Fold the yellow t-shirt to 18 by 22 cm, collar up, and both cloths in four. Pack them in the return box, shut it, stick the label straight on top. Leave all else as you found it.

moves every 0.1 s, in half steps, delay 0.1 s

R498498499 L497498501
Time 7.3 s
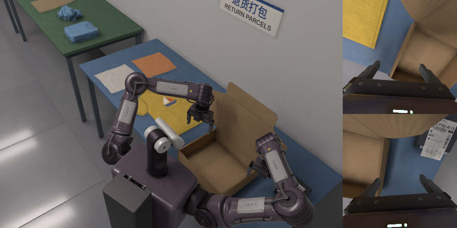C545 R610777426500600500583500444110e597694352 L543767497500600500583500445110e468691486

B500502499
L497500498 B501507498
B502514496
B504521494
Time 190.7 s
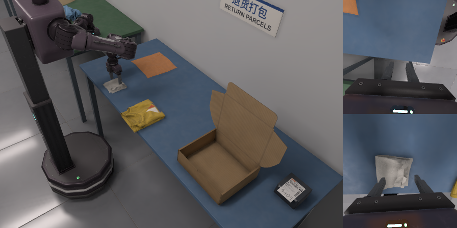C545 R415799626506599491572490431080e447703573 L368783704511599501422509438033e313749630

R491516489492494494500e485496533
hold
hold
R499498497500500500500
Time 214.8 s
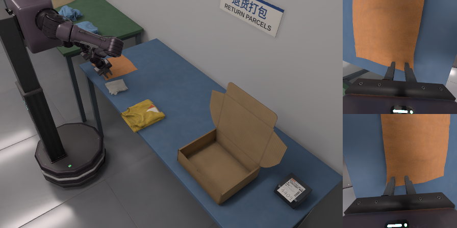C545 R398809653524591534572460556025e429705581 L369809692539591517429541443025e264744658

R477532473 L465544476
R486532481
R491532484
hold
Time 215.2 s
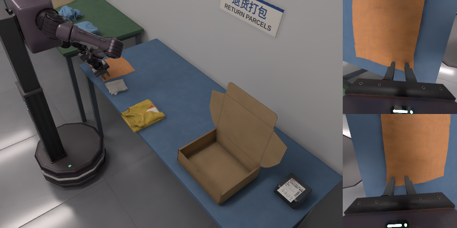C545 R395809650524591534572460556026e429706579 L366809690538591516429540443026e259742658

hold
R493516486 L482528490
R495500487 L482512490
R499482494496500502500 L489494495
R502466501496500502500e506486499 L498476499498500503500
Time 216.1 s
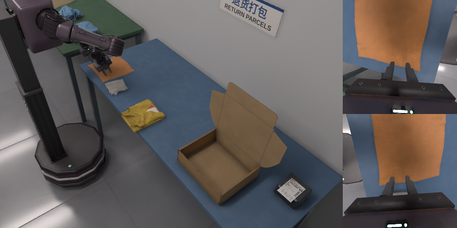C545 R399802652516595526575471560030e430703579 L368803693529595509425529440030e267745653

R575496553485500514500 L564498555488500518500
R568500553485500514500 L562500554486500517500
R560506550487500515500 L556504550487500515500
R553512543487500515500 L550510544490500515500
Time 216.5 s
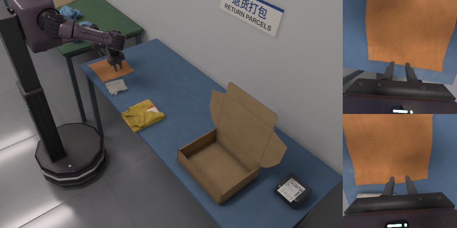C545 R416801664505599515577487562030e430700587 L383803705516599499422512438030e294749656

R547516537489500512500 L545516537491500513500
R541518532492500512500 L541520532491500510500
R529516525494500508500 L530516523493500507500
R519512515495500504500 L520512516496500507500
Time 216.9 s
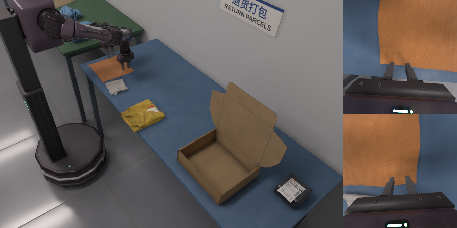C545 R426805673494600508578500563030e425701600 L393807713506599491421499438030e313746668

R508506506 L507506507
R501500498500500500500
hold
hold
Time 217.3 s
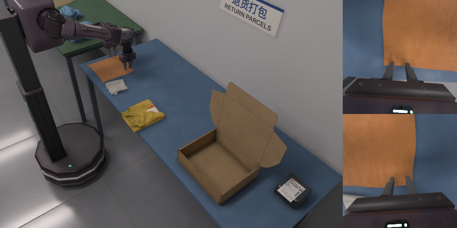C545 R428806674492600506578502563030e423702605 L395808715504599490422497438030e317744672

L500500500
hold
R498502499
R499502497
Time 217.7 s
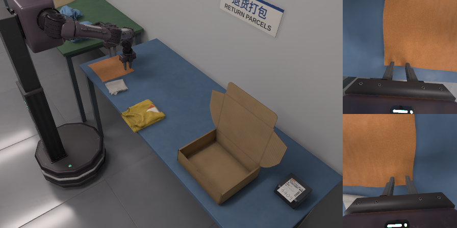C545 R428806674493600506578502563030e423702605 L395808715504599490422497438030e317744672

hold
hold
R498500499
hold
R501502498 L504502501
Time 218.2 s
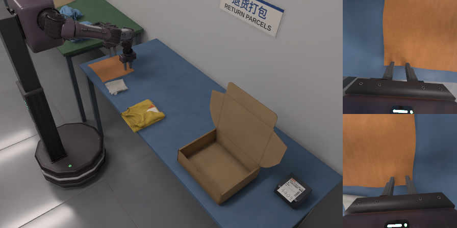C545 R429807674493600506578502563030e422702606 L395808715504599490422497438030e317744672

R510510500499502497500 L516506501503500499500
R514514500 L522508503506500499500
R516516501499502497500 L524510504507498500500
R512512501501500496500 L519506503506498499500
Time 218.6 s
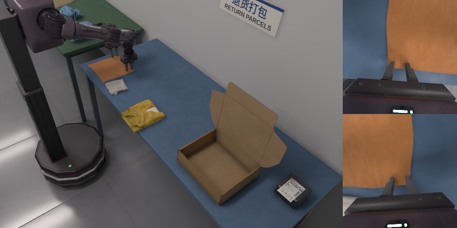C545 R431809674494600506578501562030e421703607 L399810716504600493422498438030e319743674

R503504499499500497500
hold
L497498498
hold
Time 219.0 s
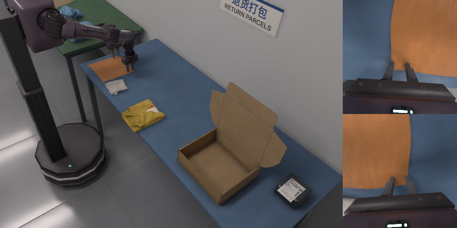C545 R432811675495600505579500562030e420703609 L401811716504600494422500437030e320742675

hold
hold
R498496496 L502500497
hold
hold
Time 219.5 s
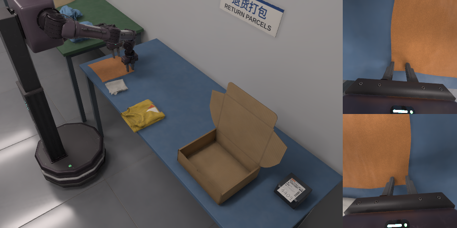C545 R433810675495600505579500562030e420703608 L401811716504600494422500437030e320742675

R497498498
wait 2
R497502498 L497502498
R497504498 L497506498
L498508499
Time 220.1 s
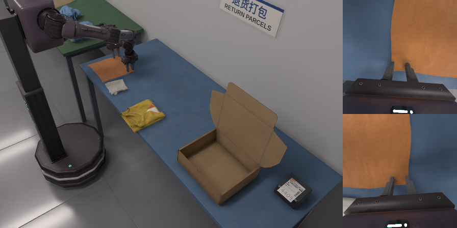C545 R432811675495600505579500562030e420703608 L401811716504600494422500437030e320742675

R498502499 L498512499
R498504499
R498506499 L497512498500500500497
L498510499500500500490
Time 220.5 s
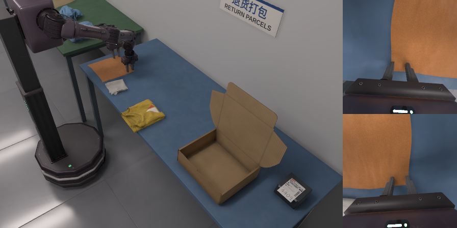C545 R432811675496600505579500562030e419704609 L401811716504600495422500437030e321742676

R498508499 L498510499500500500490
L497510498498500499490
L497510498498500499509
hold
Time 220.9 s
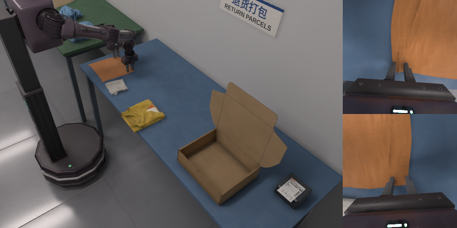C545 R432811675496600505579500562030e419704609 L402811716504600495422500438021e321741676

hold
hold
L497510498500500500500
hold
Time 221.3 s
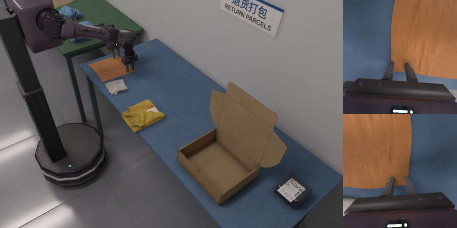C545 R432811675496600505579500562030e419704609 L402811716504600495422500438029e321741676

hold
R498506499500500500490 L495510497500500500490
R498506499500500500490 L497510498500500500490
R498506499500500500490 L497508498500500500490
R497506498500500500490
R498504496500500500490
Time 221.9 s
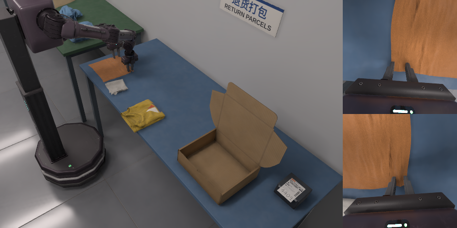C545 R432811675496600505579500562020e419704609 L402811716504600495422500438029e321742676

R498506496502500501490 L497510498498500499490
R497506498502500501490 L497510498498500499490
R497504498500500500492 L495508497500500500494
R497504498500500500495 L495508497500500500495
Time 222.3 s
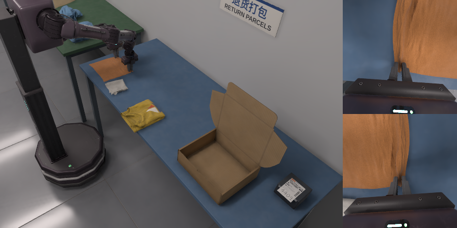C545 R432811675496600506579500562008e420704609 L402811716505600494422500438004e321742676

R498506499 L497510498
hold
hold
L497508498
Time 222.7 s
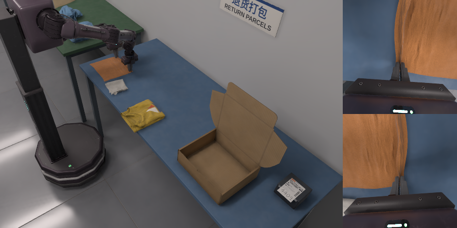C545 R432811675496600506579500562002e419704609 L402811716505600495422500438002e321742676

hold
R498504496
hold
hold
R497506498
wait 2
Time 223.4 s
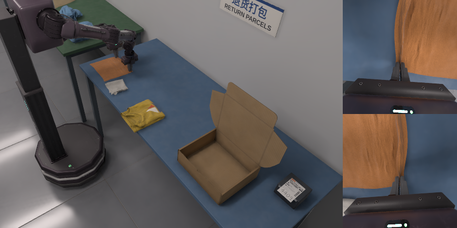C545 R432811675496600506579500562002e420704609 L402811716505600495422500438002e321742676

L497510498
hold
R498504496 L497508498
hold
R498506499
hold
R498504496
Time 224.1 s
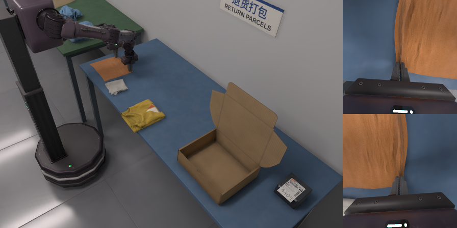C545 R432811675496600506579500562002e420704609 L402811716504600495422500438002e321742676

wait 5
L497510498
hold
L497508498
hold
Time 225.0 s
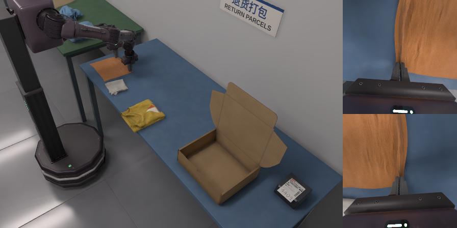C545 R432811675496600506579500562002e420704609 L402811716504600495422500438002e321742676

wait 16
L497510498
hold
L497508498
hold
hold
hold
R497500498 L497502498501500498500
R497492498501500498500 L495496497
R496482495503500495500 L493484496502500497500
R494474494504498493500 L493472496504500493500
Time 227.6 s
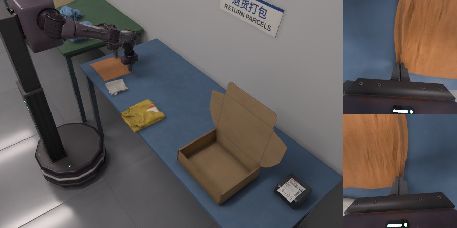C545 R432811675496600506579499562002e420704608 L401811716505600495422501438002e320742675

R490470491506498492500 L490468493507500493500
R486466488507500490500 L488468489508500491500
R486466488509500490500 L486468488508502488500
R485468487509500490500 L483468486509500487500
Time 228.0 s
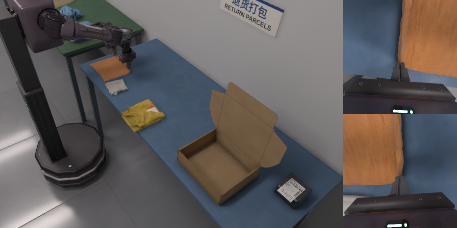C545 R431804673502599510578492562002e426701600 L400805714510599500422508438002e314745672

R480472484509500490500 L481470485511500488500
R476474482509500490500 L478474483509500490500
R476478482509500487500 L476478482509500490500
R478482483509500487500 L478484483509500487500
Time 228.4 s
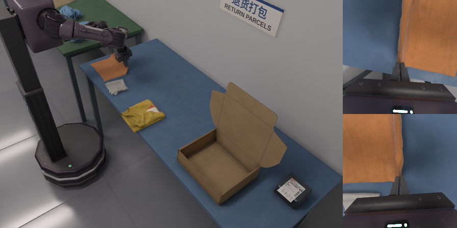C545 R427798670511598518577481561002e430698591 L396798711520598507423520439002e304748667

R478486483511500488500 L478488483510500485500
R478490483512500486500 L478488483512500486500
R476490482510500485500 L478490483512500486500
R475490480510500485500 L476492482512500486500
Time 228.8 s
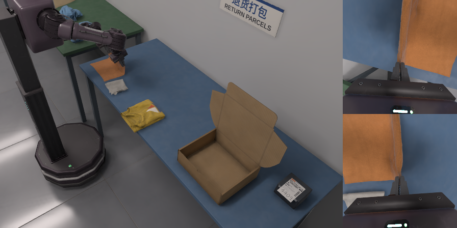C545 R422795666521594526574468559002e431698584 L391795707530594515426533441002e291749666

R476492482513500485500e503498481 L476492482513500485500
R476494482513500485500 L476494482511500483500
R476496482513500485500 L476496482510500485500
R475500480512500486500 L477498480512500486500
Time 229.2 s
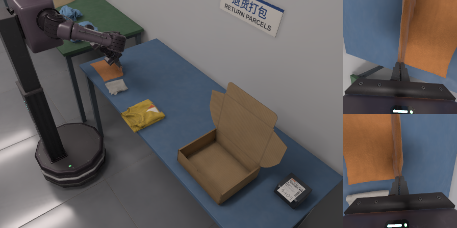C545 R417793662532589534569454555002e432698579 L386793703540588523431546445002e275747671

R476504482512500486500 L476504479513500485500e450474541
R476508482513498485500 L476508479513502485500
R475512480513498485500 L476512479513502485500
R475514480513500485500 L477514480511500483500
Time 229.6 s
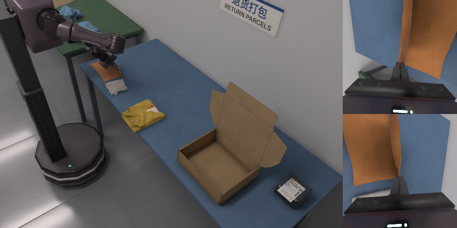C545 R412794658541581542563442551002e432698577 L381794699550581531436559450002e263741680

R475516480512500486500 L476518482510500485500
R478514483512500486500 L475518483512500486500
R483512486509500490500 L481512485509498490500
R488510489506500492500 L486508488506500494500
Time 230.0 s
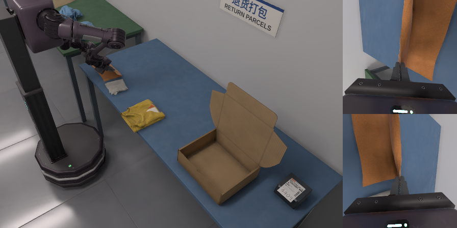C545 R406797654550572549556431545002e431695589 L376798695559571537444570455002e258738683

R485510494505500496500e489522512 L491506492506500494500
R487508494505500496500e491550474 L491508492504500493500
R489510488503500495500e483572457 L489510488503500495500
R491510484506500492500e472580462 L486512488506500494500
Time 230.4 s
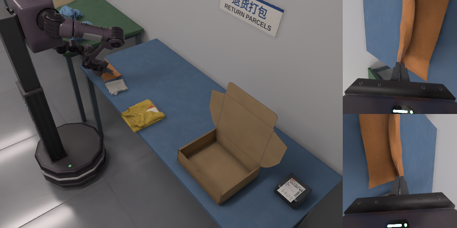C545 R404800653553568551553427543002e429700592 L374800693563567540448574458002e256737681

R491512484508500491500e466572482 L486512488507500493500
R489514488508500491500e465560498 L486514488506500492500
R487514491507500490500e462554503 L486518488506500492500
R488514489506500492500e466546501 L488516489506500492500
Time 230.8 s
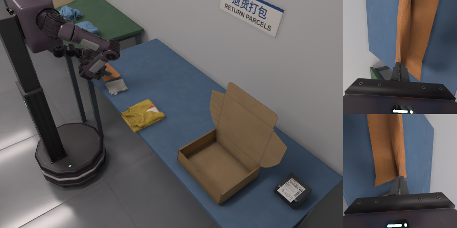C545 R402803650556563554549422539002e422715587 L371803690566562543451579462002e255737679

R490510491506500494500e474532499 L491510492504500493500
R493506496505500496500e481520499 L494506494
R497502498 L497502498
hold
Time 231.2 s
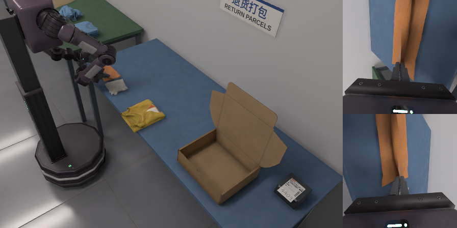C545 R399805648559558556545418536002e416723587 L369805689568557545455582464002e254737678

L498500499
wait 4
R498498499500500500522 L498498499500500500522
hold
hold
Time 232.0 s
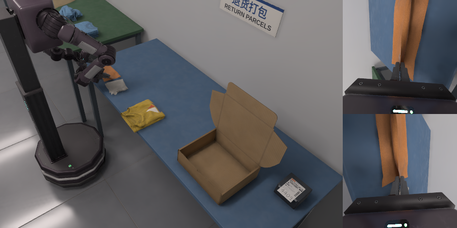C545 R399805648559558557545418536002e416723587 L369806689568558545455582464002e254737678

hold
hold
hold
hold
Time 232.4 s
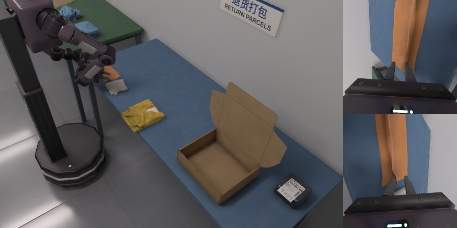C545 R400805648559558556545418536024e416723587 L369806689568558545455582464024e254737678

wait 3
R497498498
R487494491e489522466 L490492493
R478488483e472546406 L480486487
R485480480496502502500e477534398 L480480484498500503500
R493472486493502507500e498504428 L486474488493500510500
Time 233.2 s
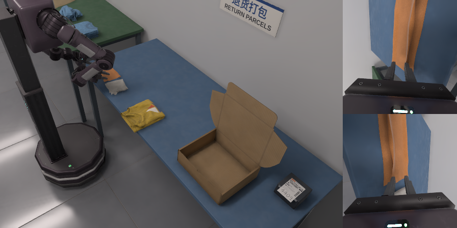C545 R397804647559558556545419537024e413728578 L367804688568558545455582464024e252736678

R498474496489500517500e519480447 L495474497487498515500
R501476503484500523500e525470445 L503474502483498522500
R503478507482500524500e520468439 L506476502482500524500
R500482507483500522500e501480431 L504480501483500522500
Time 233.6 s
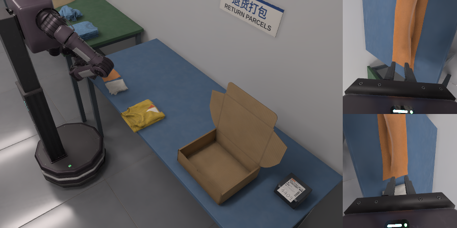C545 R396799645552569550555428543024e415726563 L365799686560569540446572457024e251735680

R497488505484500520500e478498425 L503488499484500520500
R498496503485500519500e456516429 L504496498485500519500
R498500503485498519500 L503500499485500519500
R499500504487498520500 L503502499485500519500
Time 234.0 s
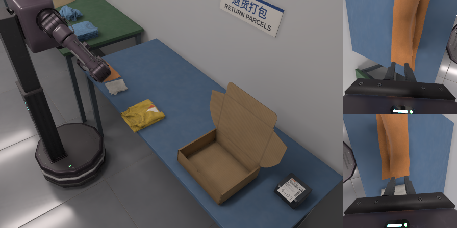C545 R397796647540582540565444551024e411725549 L367796687548582530436556448024e253736681

R501500506486500517500 L503502499486500517500
R502502504486500517500 L503502499486500517500
R504500505485500519500 L502502501484500520500
R505502503481500521500 L503502502483500522500
